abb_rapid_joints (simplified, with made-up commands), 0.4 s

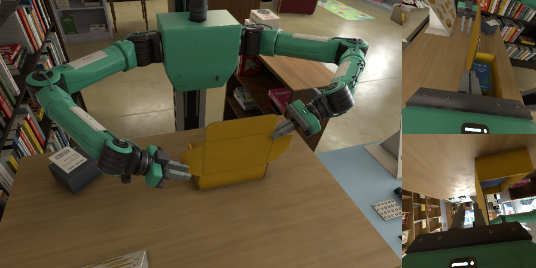R joints 94 52 -97 87 -33 58 -74, 649 -181 162, 0 85 -53, -100 0 0, 20. L joints 98 49 -94 96 142 -53 -59, 614 107 222, -1 -85 -53, -100 0 1, 2. Torso joints 508. Base. Camera 1120 -268 750, -71 20 -67, 25 97 3
T_ROB_R: MoveAbsJ [93.6,52.0,-97.3,87.2,-32.6,58.3,-74.0], v10, fine, tool0;
T_ROB_R: g_MoveTo 20.3;
T_ROB_L: MoveAbsJ [98.0,49.3,-94.1,96.2,142.4,-53.0,-59.2], v10, fine, tool0;
T_ROB_L: g_MoveTo 2.5;
Set_torso [507.7];
Set_base [0.0,0.0,0.0];

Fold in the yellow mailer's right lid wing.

T_ROB_R: MoveAbsJ [93.9,53.8,-97.8,93.3,-34.2,54.4,-71.1], v80, fine, tool0;
T_ROB_R: g_MoveTo 55.5;
T_ROB_L: MoveAbsJ [97.1,49.2,-93.4,96.6,141.7,-52.7,-58.8], v10, fine, tool0;
T_ROB_L: g_MoveTo 0.0;
Set_torso [510.7];
Set_base [0.1,0.1,0.0];
